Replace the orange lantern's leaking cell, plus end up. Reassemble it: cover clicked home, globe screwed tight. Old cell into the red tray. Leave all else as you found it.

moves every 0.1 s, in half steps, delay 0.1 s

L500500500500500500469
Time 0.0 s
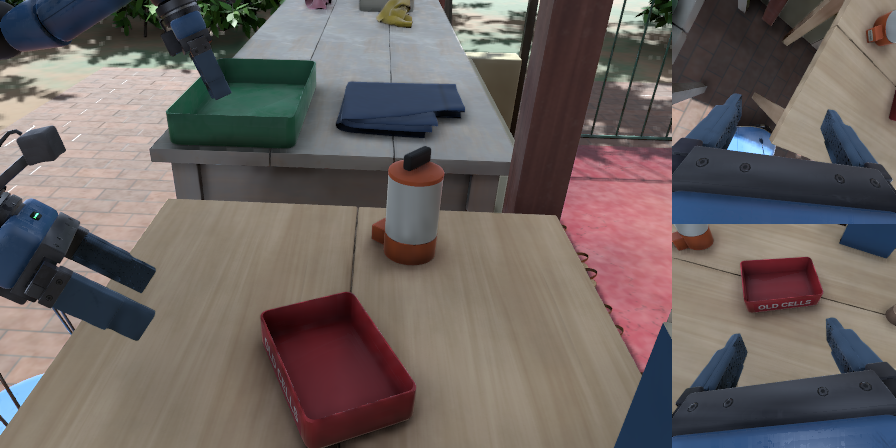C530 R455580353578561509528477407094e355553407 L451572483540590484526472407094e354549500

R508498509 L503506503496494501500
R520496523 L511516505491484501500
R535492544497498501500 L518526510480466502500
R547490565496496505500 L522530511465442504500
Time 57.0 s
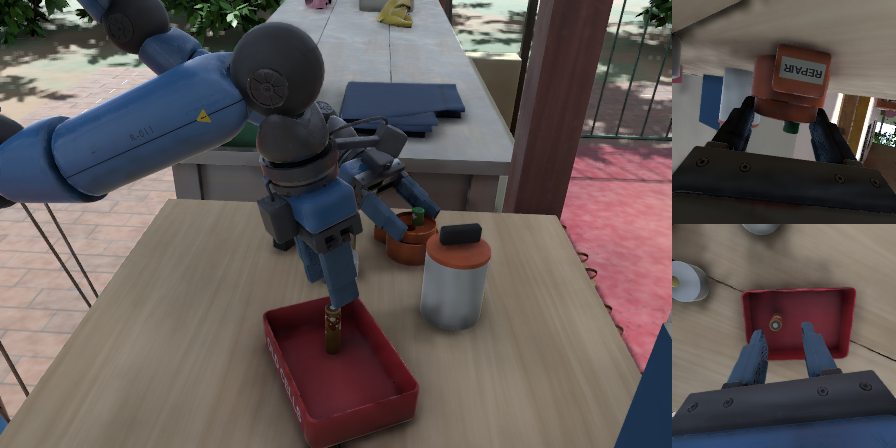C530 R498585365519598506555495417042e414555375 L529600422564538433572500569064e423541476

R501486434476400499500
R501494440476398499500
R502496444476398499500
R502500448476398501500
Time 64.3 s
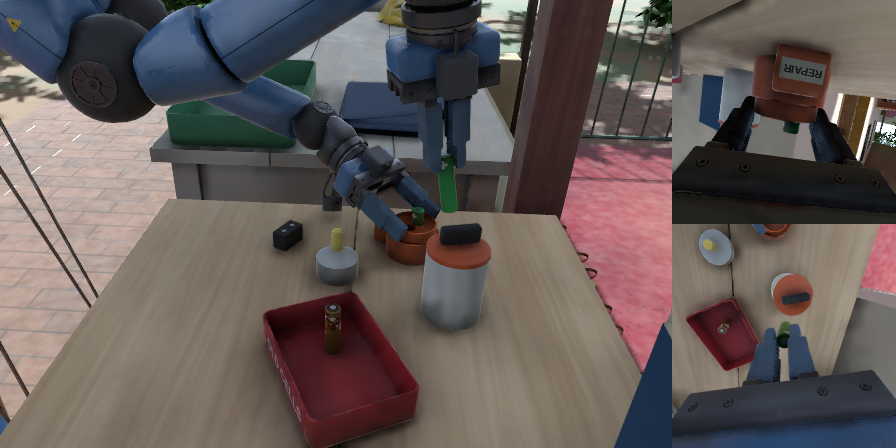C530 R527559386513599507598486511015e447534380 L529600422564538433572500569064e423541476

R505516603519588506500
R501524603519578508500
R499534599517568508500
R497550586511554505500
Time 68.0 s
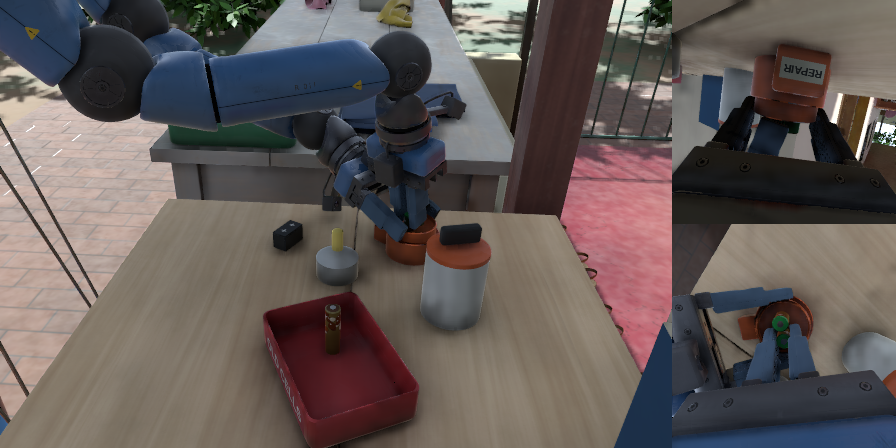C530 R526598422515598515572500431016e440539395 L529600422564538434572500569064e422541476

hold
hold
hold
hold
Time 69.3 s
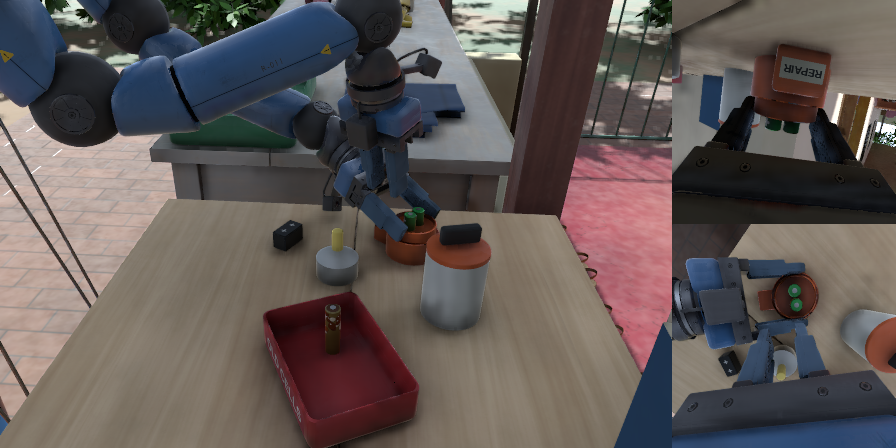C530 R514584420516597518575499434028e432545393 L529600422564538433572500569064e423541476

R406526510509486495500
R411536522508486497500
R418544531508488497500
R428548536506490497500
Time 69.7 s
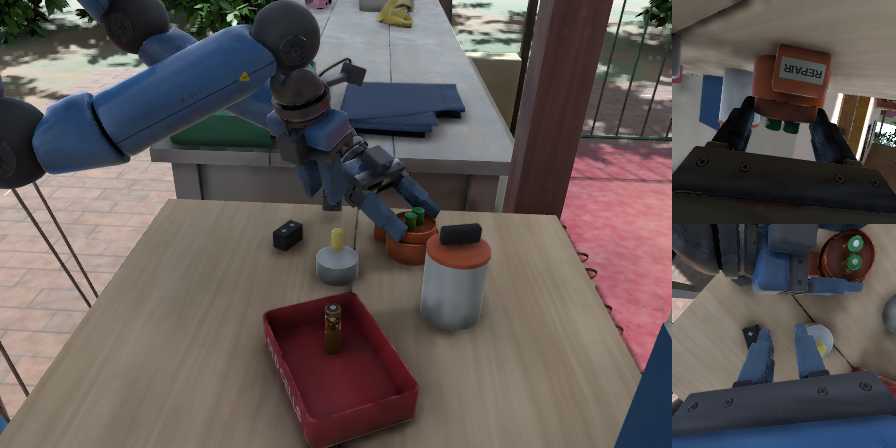C530 R493589423518595525582500442028e412555389 L529600422564538433572500569064e423541476

R444546534504492498500
R467538525
R487526513502500500500
R497514506
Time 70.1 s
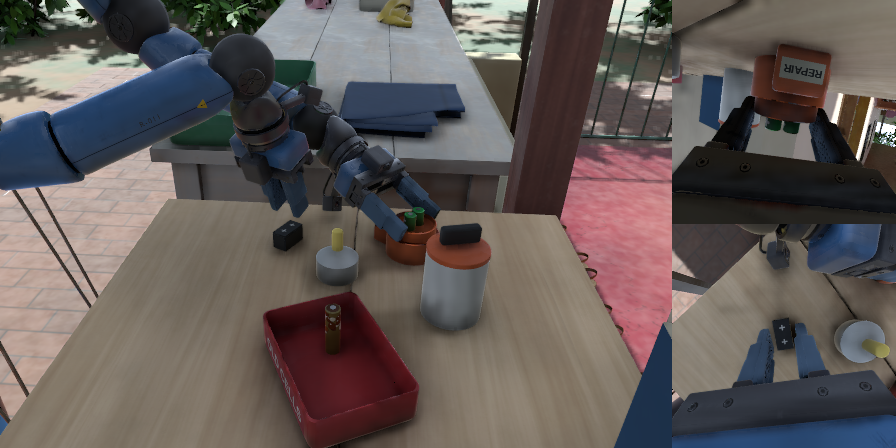C530 R482597429519594529584500446028e398559387 L529600422564539433572500569064e423541476

hold
R504502498
hold
R504508498500500500515
R504522498
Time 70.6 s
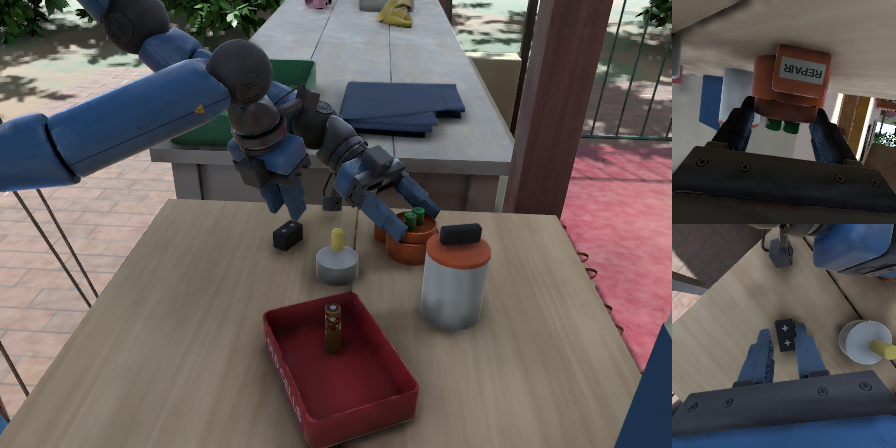C530 R482598430519594529584500446028e397559387 L529600422564539433572500569064e423541476

R504534498
R504540498
R504540498
R502534498
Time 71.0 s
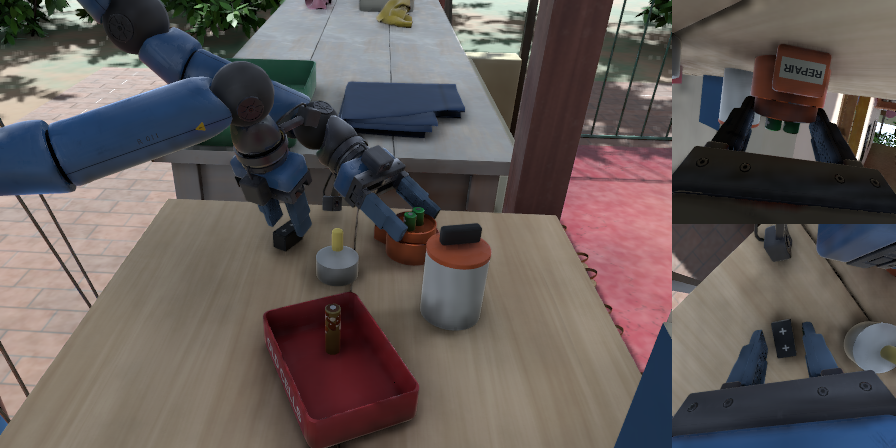C530 R482606429519594529584500446043e397559387 L529600422564539433572500569064e423541476

R502522498
R502512500
R504504500
hold
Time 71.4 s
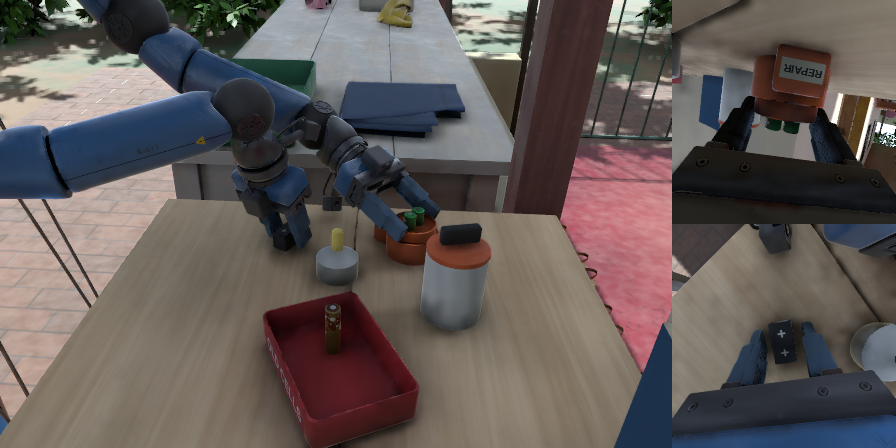C530 R482610429519594529584500446043e396559386 L529600422564539433572500569064e423541476

hold
R502502498500500502460
R502502498500500502460
R504502498500500500460
hold
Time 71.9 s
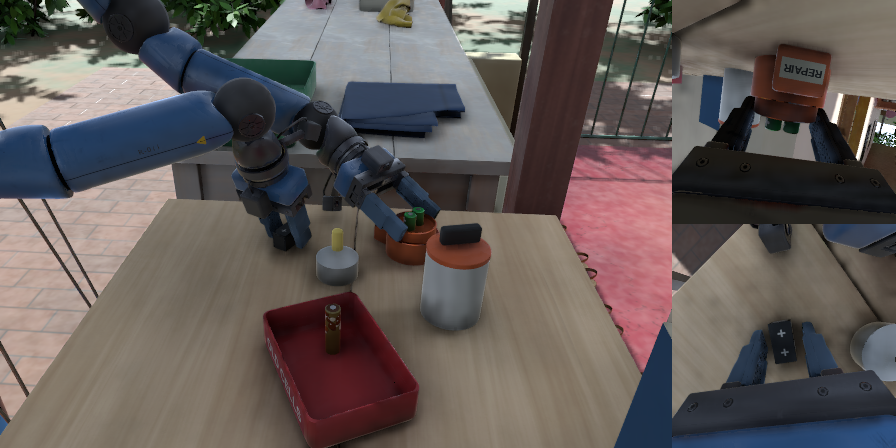C530 R482609429518594529584500446043e396559386 L529600422564539433572500569064e423541476

hold
R502502500500500500471
hold
hold
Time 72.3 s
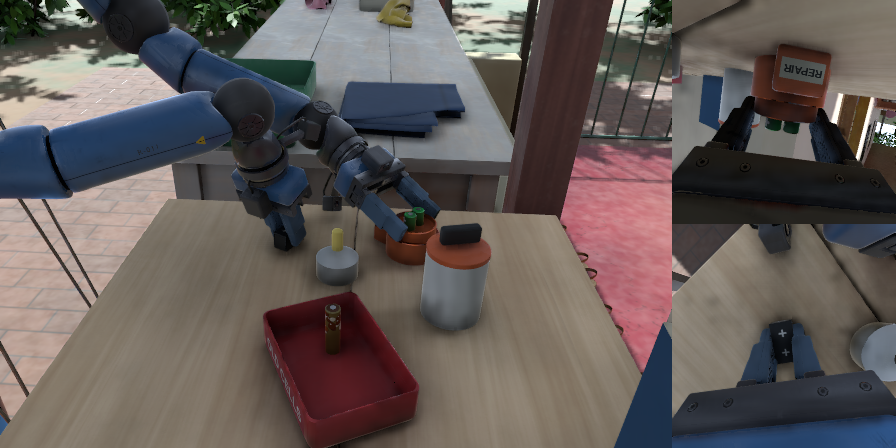C530 R482609429519594529584500446023e396559386 L529600422564539433572500569064e423541476

R504490498
R506470499
R517446492
R532426479500504502500
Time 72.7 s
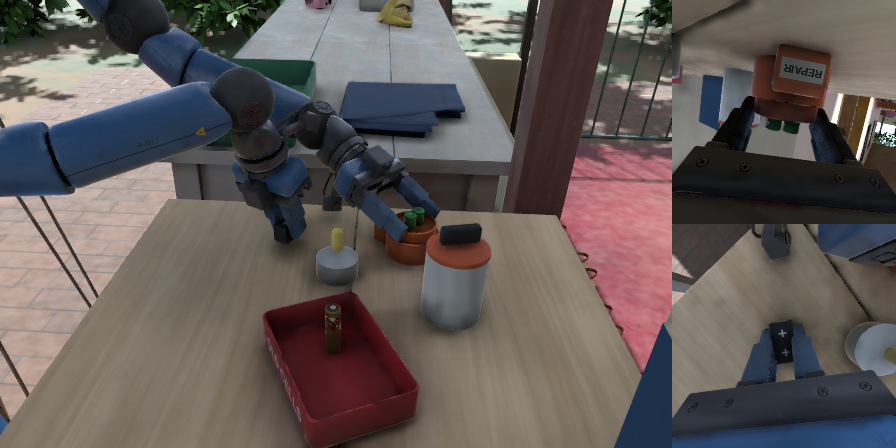C530 R483605429519594529584500446023e396559387 L529600422564539434572500569064e423541476

R551418471500508502500
R568422469500510502500
R582432471500510500500
R593444476500512500500
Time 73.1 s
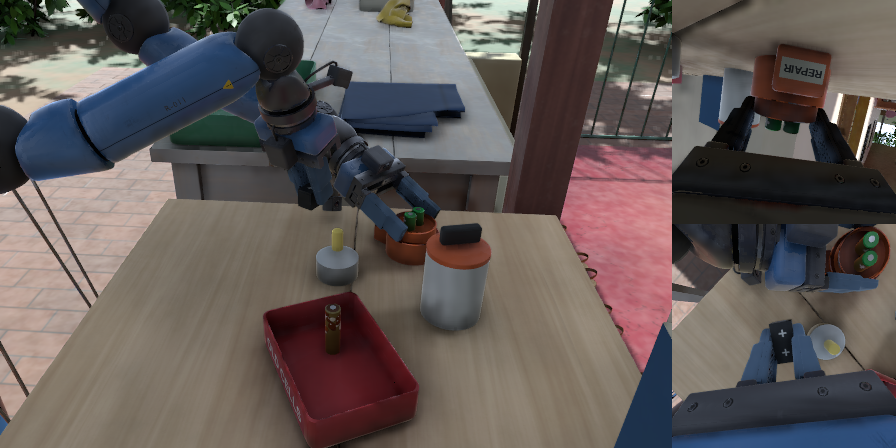C530 R494587423520594528581500441023e407557388 L529600422564539434572500569064e423541476

R600458485500512500500
R607472498500512500500
R604496507500512498500
R595524518500508498500
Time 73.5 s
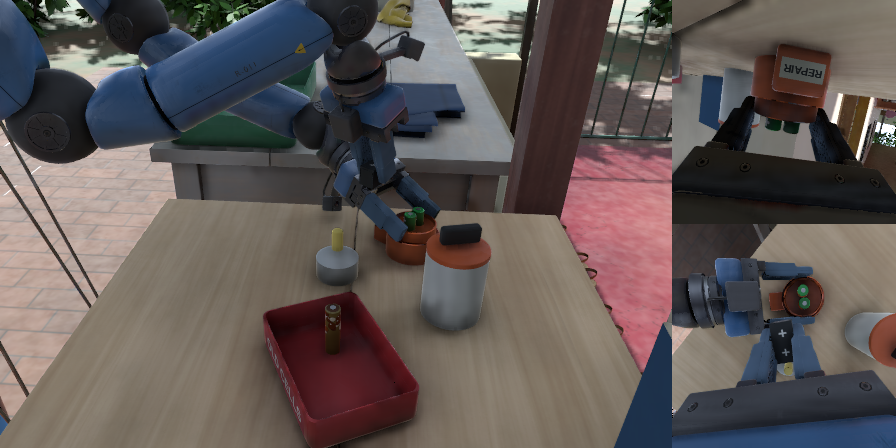C530 R516579421522594526575500434023e426549390 L529600422564539434572500569064e422541476

R568542520500506498500
R537548512
R513540505
hold
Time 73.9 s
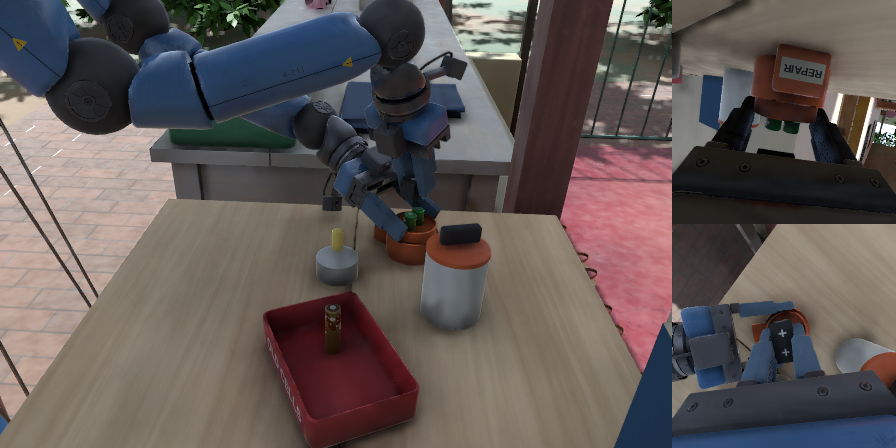C530 R528587424524594525572500431023e437542393 L529600422564539433572500569064e422541476

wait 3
R504504498
hold
R502504500
R502504500
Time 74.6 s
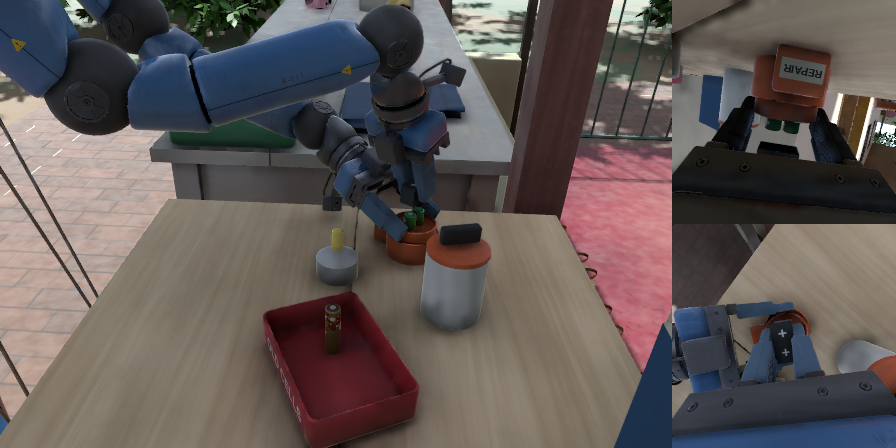C530 R528588424524594525572500431023e436542393 L529600422564539433572500569064e423541476

hold
hold
R504514496
R502524496
R502526496
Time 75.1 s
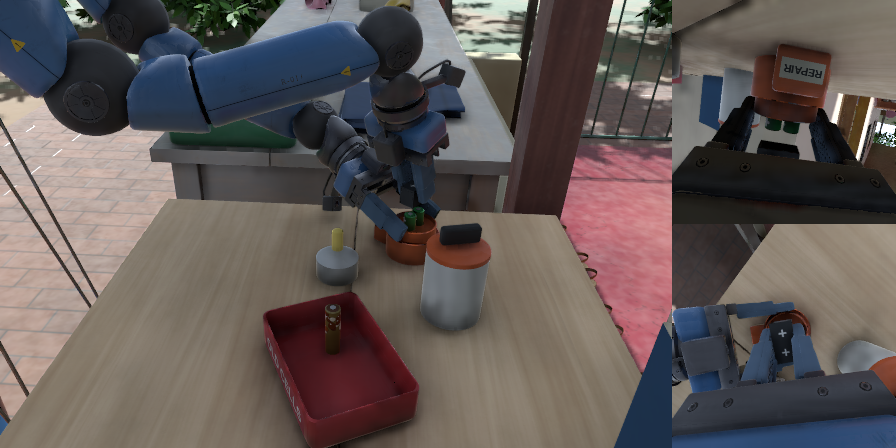C530 R528589424524594525572500431023e436542393 L529600422564539433572500569064e423541476

R504524498
R504526498
R504528498
R502530498
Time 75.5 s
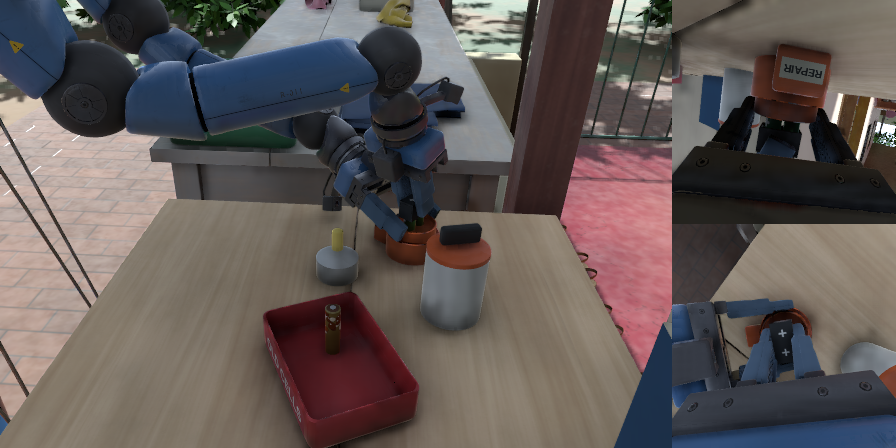C530 R528594424524594525573500431023e436542393 L529600422564539433572500569064e423541476

R502526498
R502516500
R502510498
hold
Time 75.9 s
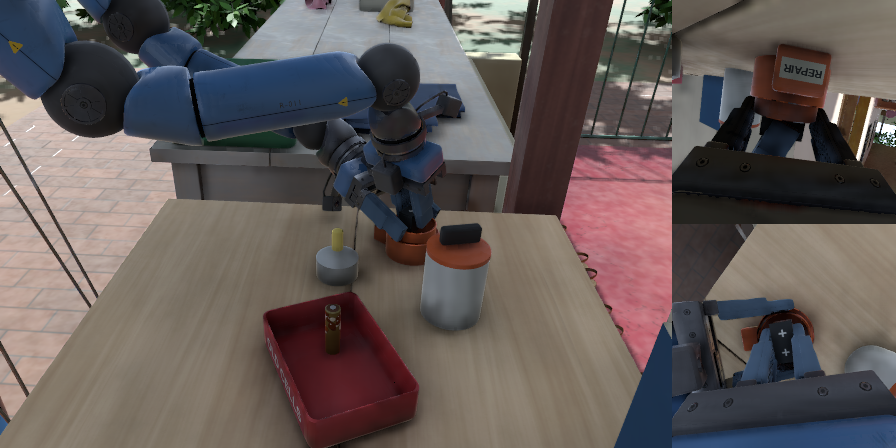C530 R528598424525594525572500431023e436542393 L529600422564539433572500569064e423541476

hold
R502520498
R502530498
R502538498
R502544496
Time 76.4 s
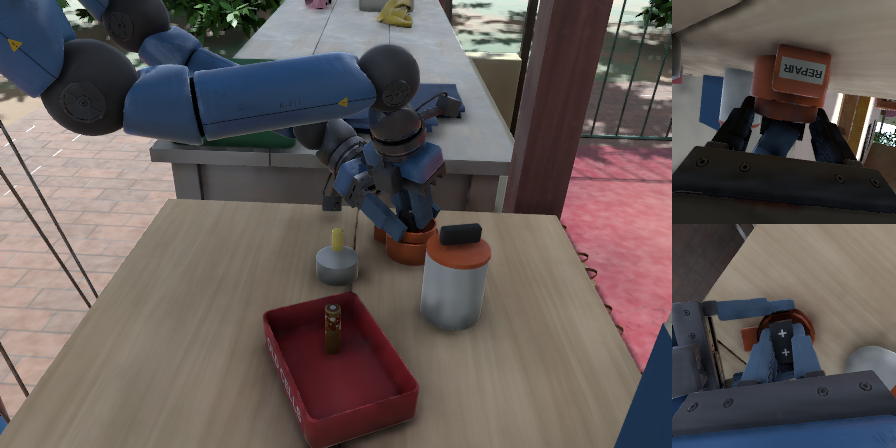C530 R528598424524594525573500431023e436542393 L529600422564539434572500569064e423541476

R502546496
hold
hold
R502534496 L496516500
R502522496 L494512499
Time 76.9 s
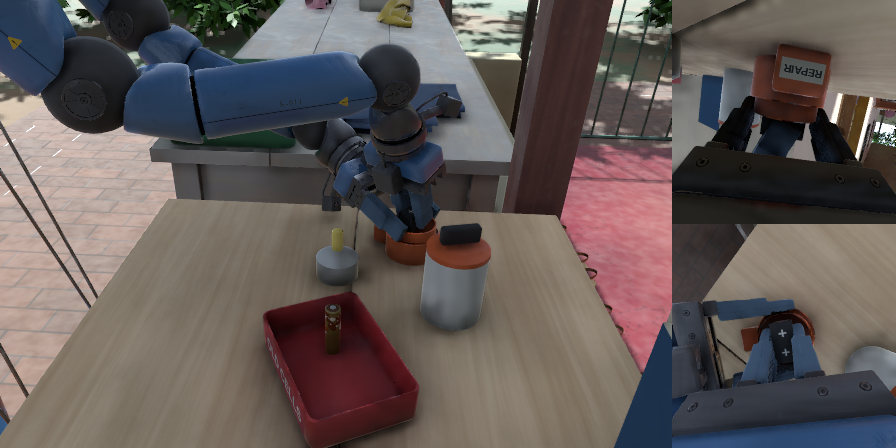C530 R528598424524594525573500431023e437542393 L529600422564539434572500570064e424540476

R502510496 L494508501
R502500496500500500500 L494506501
R502498496 L494504501
L494504501502500502500
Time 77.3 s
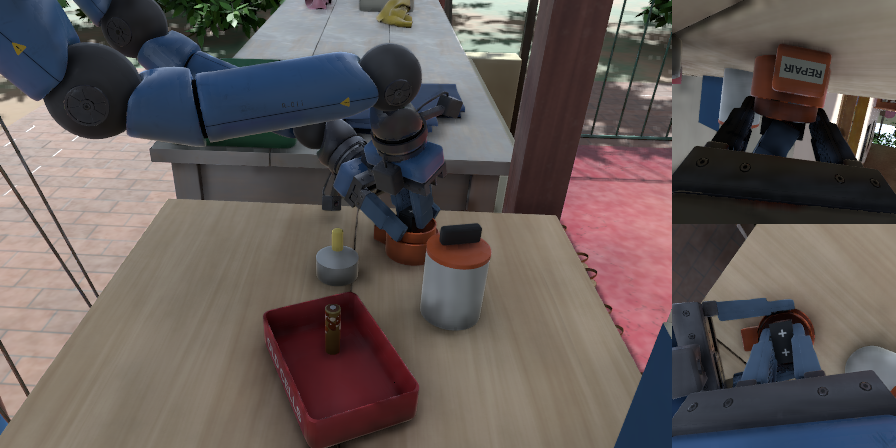C530 R528598424524594525573500431023e436543393 L529600422564539434572500570064e421543476

hold
hold
R502498498498500498514 L494504501502500502519
hold
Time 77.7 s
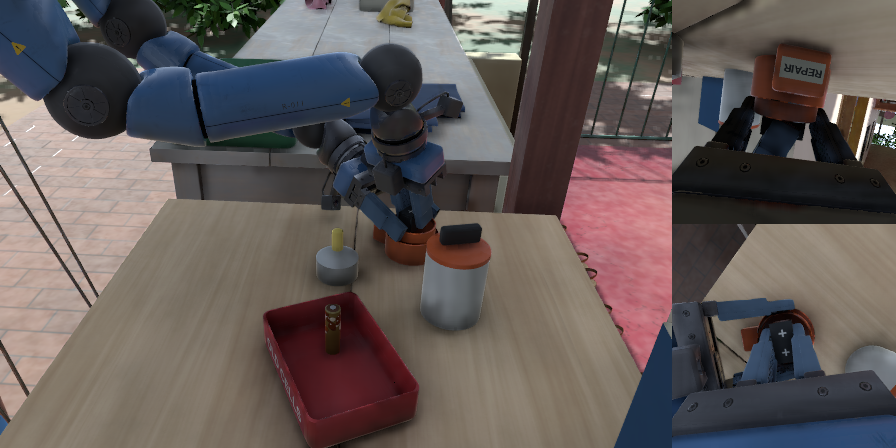C530 R528598424523594526573501432023e436542393 L529600422564540434572500570064e421543476

hold
hold
hold
L500502502
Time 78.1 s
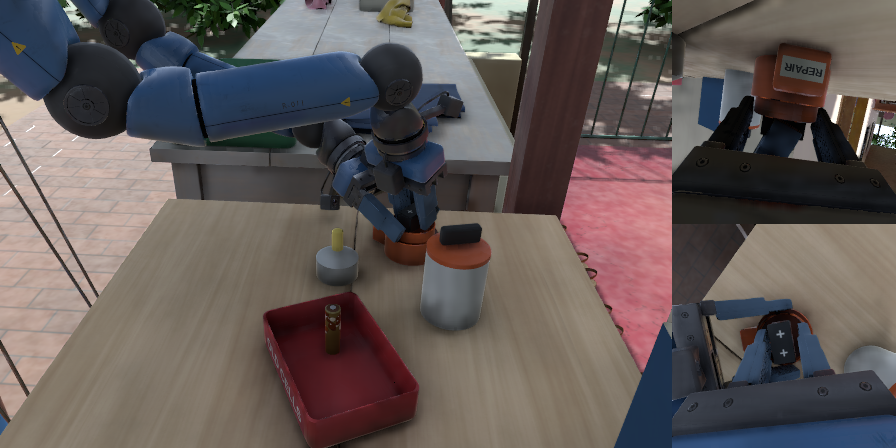C530 R528598424524594525573500432037e436542393 L529600422564540435572500570076e420543476

R500496500 L500500502
R500482500 L491500505505500507500
R496464500 L483500512511500513500
R479446490 L478502522516498516500
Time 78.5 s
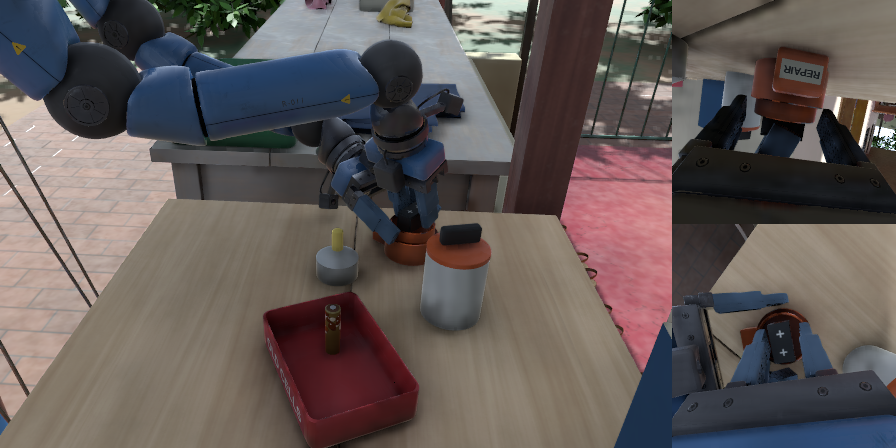C530 R528596424524594525573500432037e436542393 L528600422563543435572500570083e419544477

R458440479 L473510527520496520500
R433450467500502500500 L471522529522496522500
R414464456 L473532527522496520500
R409484452500502502500 L478534522518496516500
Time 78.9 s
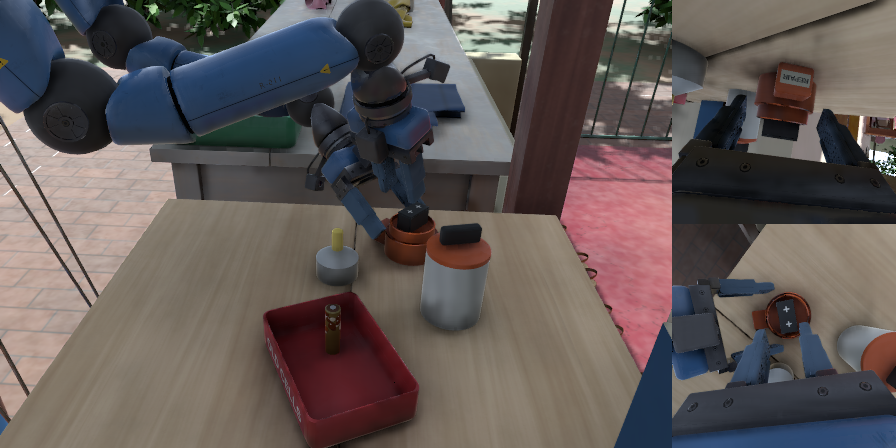C530 R520585419525594525572499431037e429547390 L522603428557560444570501571083e414548478

R414502454 L484526514513498511500
R437520467500502502500 L491514507
R466528482 L498504504502500502500
R487520495
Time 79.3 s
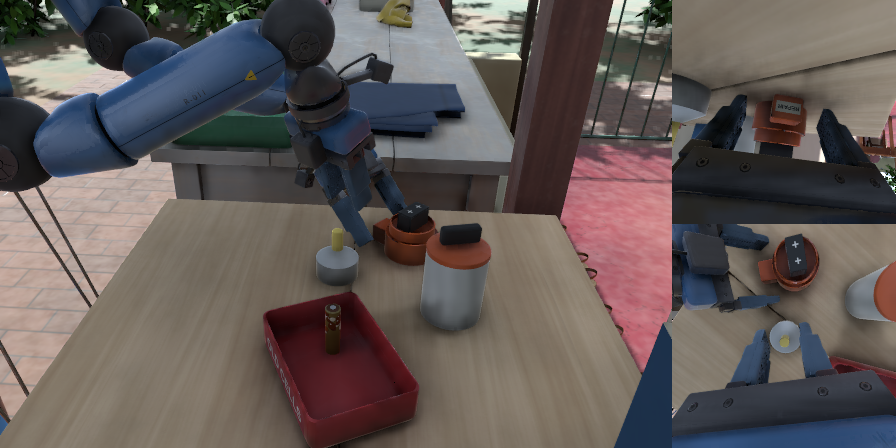C530 R502584410525594524571499430037e413555386 L519608431552570451569500573083e413548478

R496508500
hold
hold
hold
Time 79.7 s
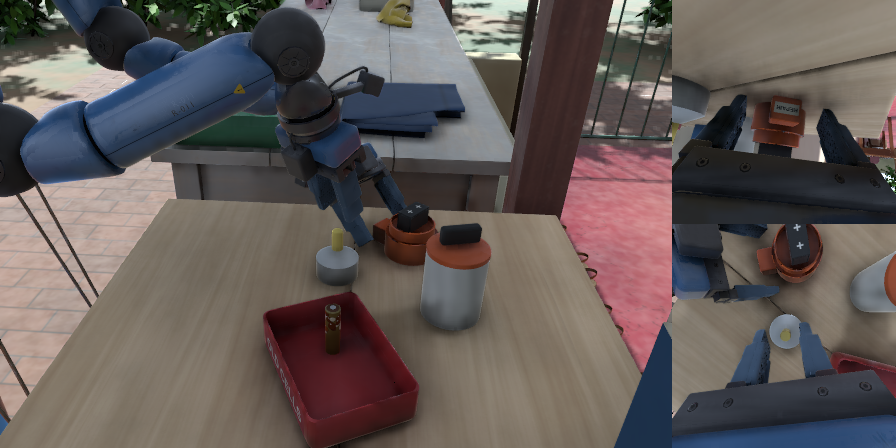C530 R501587409524594524571500430037e411556385 L519608432551571451569500573083e413548478

hold
R498498500
R496496500
hold
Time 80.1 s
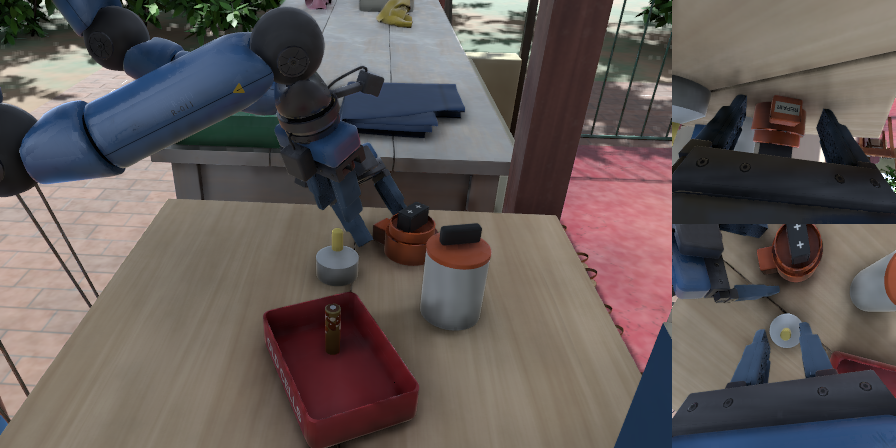C530 R500586409524594524571500430037e411556385 L519608432551571451569500573083e413548478

hold
R500502500500500500507
R500514500
R500528500
R500540500
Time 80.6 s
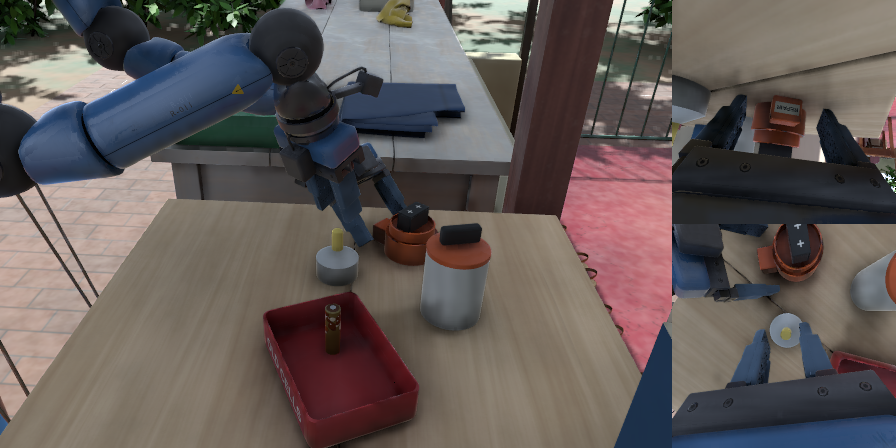C530 R500588409524594524571500430037e410556385 L519608432551571451569500573083e413548478

R502542500
R502538500
R500530500
R498516500
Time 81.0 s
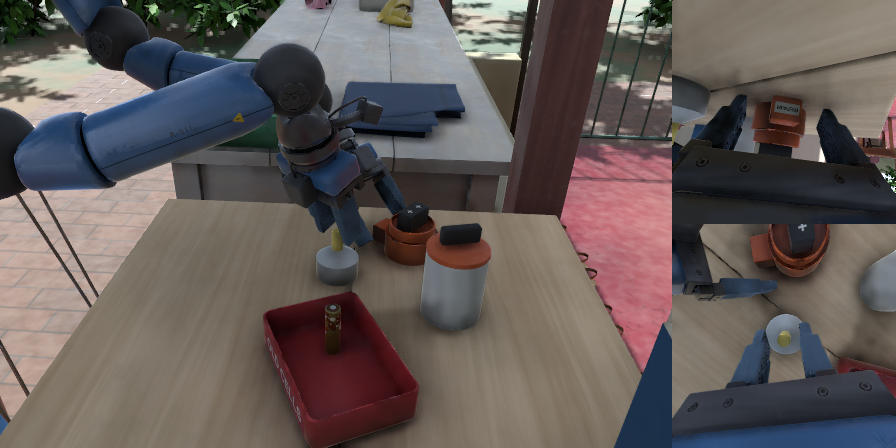C530 R501596409524594524571500430042e409557385 L519608432551571451569500573083e413548478

hold
hold
hold
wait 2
R500500500502500500460 L500500500500500500460
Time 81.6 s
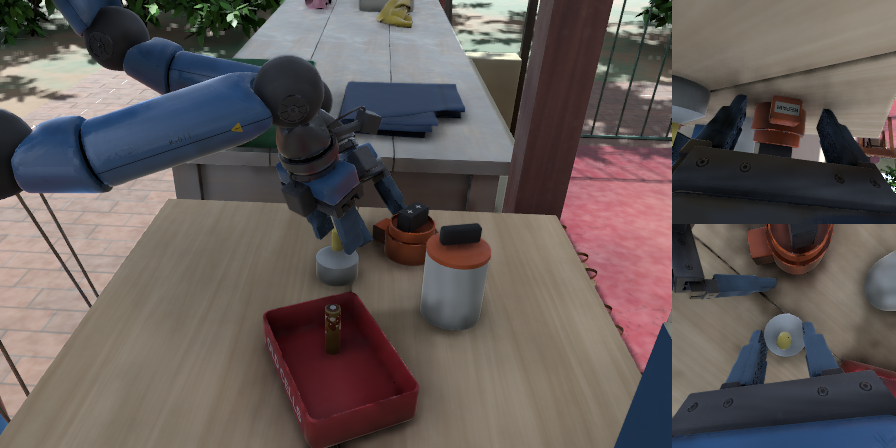C530 R500598409524594524571500430044e408557385 L519608432551571451569500573083e413548478

R500500500502500500460 L500500500500500500460
R500500500500500500460 L500498500500500500460
hold
R500498502500500500468 L500500500500500500460
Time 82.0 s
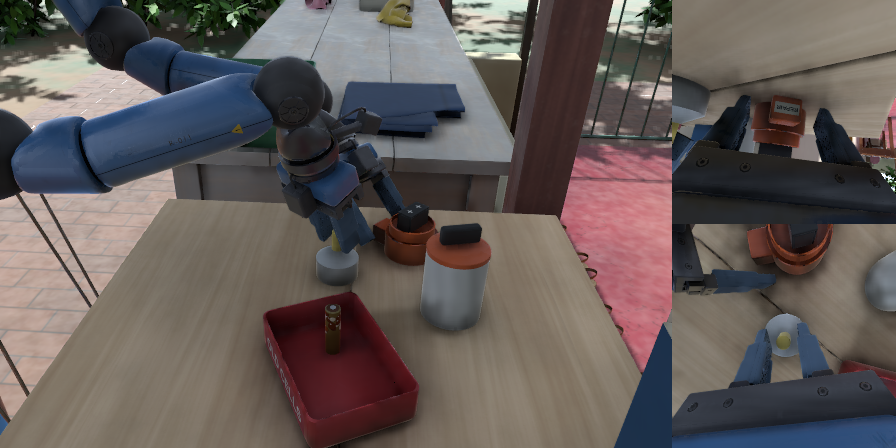C530 R500599409524594525571500430025e408557385 L519608432551571451569500573068e413548478

L500500500500500500460
L500498500500500500460
L498498500500500500463
hold
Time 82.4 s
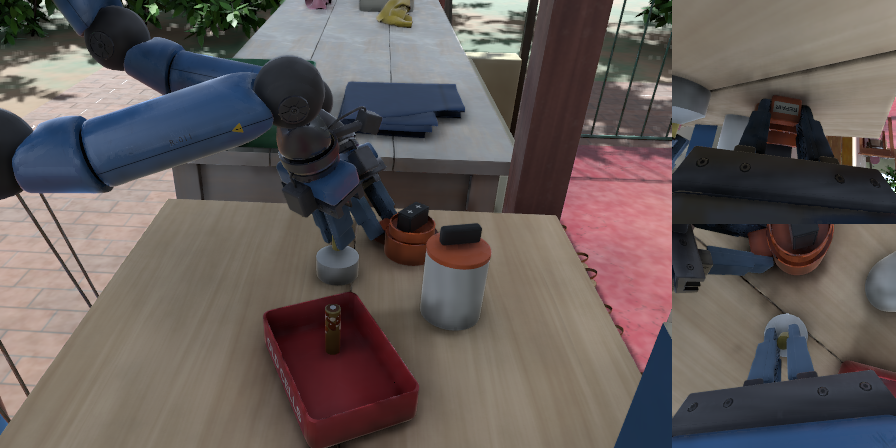C530 R500598410524594525571500430014e408557385 L519608432551571451569500573032e413548478

hold
R500490500
R500474500
R506454503
R519434510
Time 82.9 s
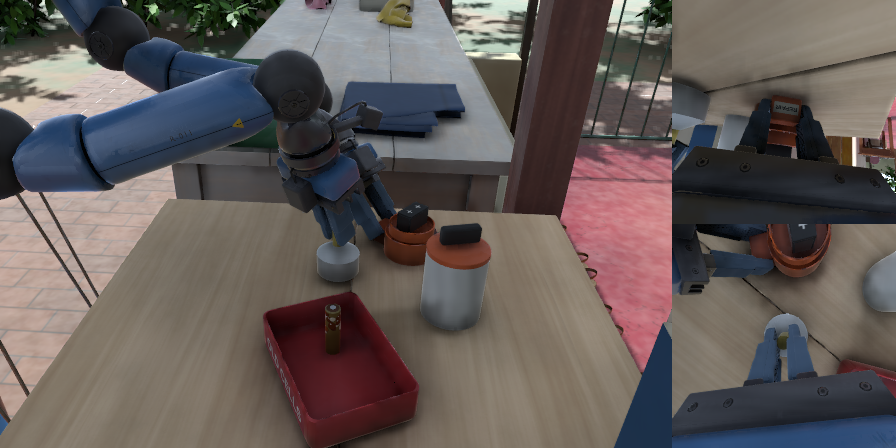C530 R501596410524594525571500430014e409557385 L519608432551571451569500573032e413548478

R534424520
R549428527
R563436533
R570446538498502500500
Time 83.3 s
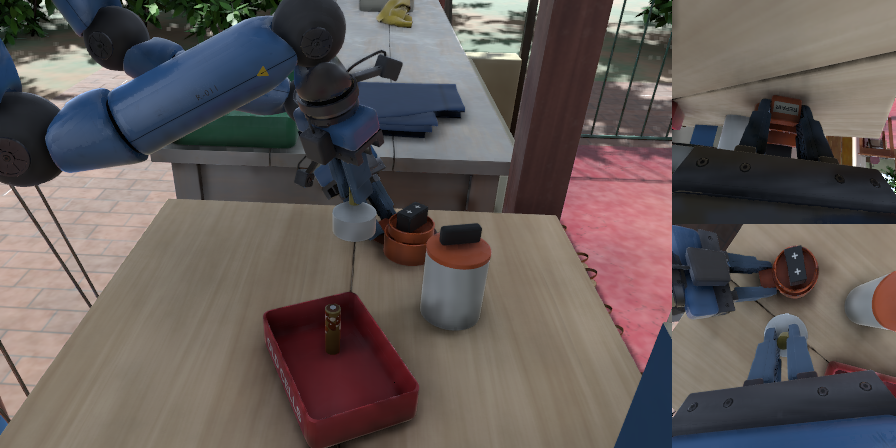C530 R508581413524594525571500430014e419553387 L519608432551571451569500573032e413548478

R570464538
R571484536 L500500500
R555502530
R530518517
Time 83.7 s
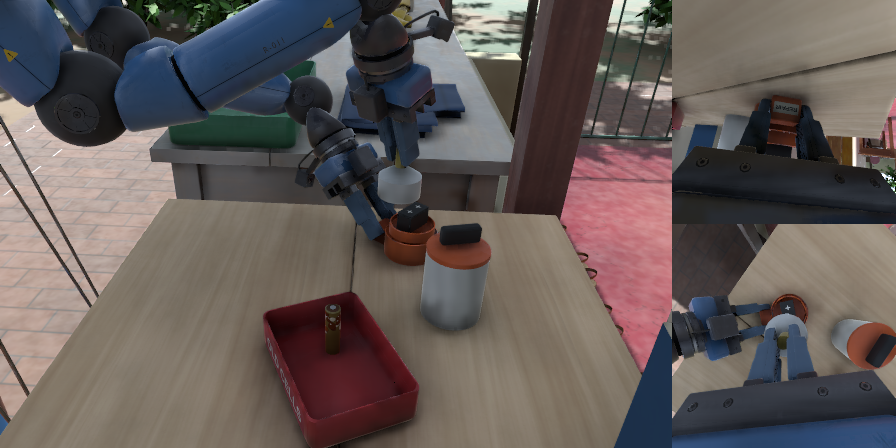C530 R523573422524594524571500429014e435543392 L519608432551571451569500573032e413548478

R511520505
R504510500
R500502500
hold
